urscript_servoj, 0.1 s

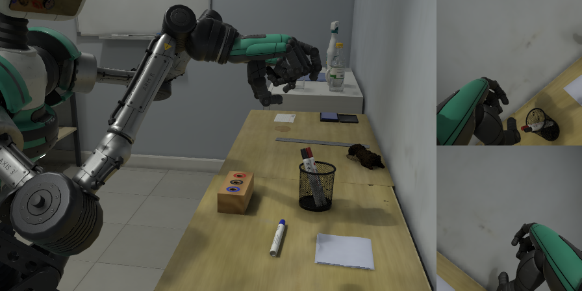R joints 69 43 -25 116 28 -82 37, 630 -222 1092, 56 0 -83, 83 -2 56, 34, tips 16 13 111, 15 81 112, 6 44 74, -10 40 66, -21 39 60. L joints 86 29 -52 102 35 -83 38, 641 57 1024, 36 2 -93, -90 27 -34, 14, tips 17 -27 107, 17 -68 108, 6 -43 74, -10 -41 66, -21 -39 60. Torso joints 161. Base. Camera 473 -1024 1259, 3 95 -31, 100 -3 0
servoj([1.2057, 0.7477, -0.4349, 2.0296, 0.4973, -1.4229, 0.6444]) # right
rq_move(164) # right
set_thumb([0.016, 0.013, 0.111]) # right
set_index([0.015, 0.081, 0.112]) # right
set_middle([0.006, 0.044, 0.074]) # right
set_ring([-0.010, 0.040, 0.066]) # right
set_little([-0.021, 0.039, 0.060]) # right
servoj([1.5087, 0.5040, -0.9159, 1.7866, 0.6163, -1.4422, 0.6554]) # left
rq_move(218) # left
set_thumb([0.017, -0.027, 0.107]) # left
set_index([0.017, -0.068, 0.108]) # left
set_middle([0.006, -0.043, 0.074]) # left
set_ring([-0.010, -0.041, 0.066]) # left
set_little([-0.021, -0.039, 0.060]) # left
set_torso([0.161])
set_base([0.000, 0.000, 0.0000])

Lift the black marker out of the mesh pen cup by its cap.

rq_move(196) # right
set_thumb([0.016, 0.025, 0.109]) # right
set_index([0.016, 0.069, 0.109]) # right
set_middle([0.006, 0.044, 0.071]) # right
set_ring([-0.010, 0.040, 0.063]) # right
set_little([-0.021, 0.039, 0.058]) # right
servoj([1.5077, 0.4852, -1.0121, 1.7775, 0.4731, -1.4555, 0.6588]) # left
rq_move(216) # left
set_thumb([0.017, -0.026, 0.107]) # left
set_little([-0.021, -0.040, 0.059]) # left
